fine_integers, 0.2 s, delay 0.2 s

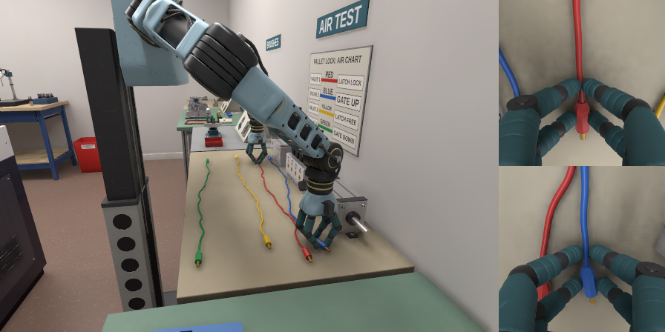R 419 -382 15, 0 0 -100, 99 15 0, 5, tips 19 -6 130, 19 15 131, -19 22 131, -19 -7 131. L 402 264 16, 0 0 -100, -100 3 0, 0, tips 19 7 132, 19 -9 132, -19 -12 130, -19 13 131. Base. Camera 155 -936 418, 16 93 -33, 98 -17 0
41868,-38234,1542,20513,23787,45,491,1851,-638,12987,1857,1473,13055,-1857,2235,13072,-1857,-660,13068,40198,26412,1598,21882,-22511,-24,0,1855,692,13223,1857,-898,13204,-1857,-1194,13043,-1857,1318,13055,0,0,0

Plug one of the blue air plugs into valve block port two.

42280,-37977,1585,19821,24386,65,2691,1851,-2093,13123,1857,2148,13056,-1857,1970,13090,-1857,-2177,13081,40225,26445,1347,21913,-22506,-28,0,1852,-1643,11957,1857,2247,11242,-1857,1551,11566,-1857,-1398,11578,-17,-8,0
